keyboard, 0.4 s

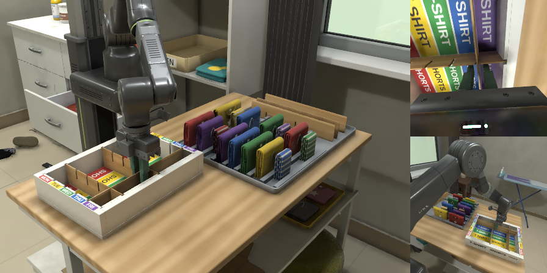R -161 580 915, 0 100 0, 78 0 -62, 18. Base. Camera 638, 0 45 89, 100 -1 0

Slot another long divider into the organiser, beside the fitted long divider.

> r15
